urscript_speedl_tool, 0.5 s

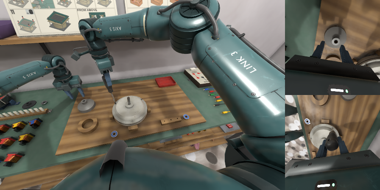R -167 275 378, 0 100 0, -50 0 86, 33. L -387 398 400, 0 100 1, 95 0 30, 50. Base. Camera 518, 0 70 71, 100 0 0

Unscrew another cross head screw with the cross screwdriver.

speedl(in_tool([-0.001, -0.003, 0.002, 0.00, 0.00, -2.03]), a=5) # right
rq_move(200) # right
speedl(in_tool([0.000, 0.000, 0.000, 0.00, 0.00, 0.00]), a=5) # left
rq_move(139) # left
set_base([0.000, 0.000, 0.000])
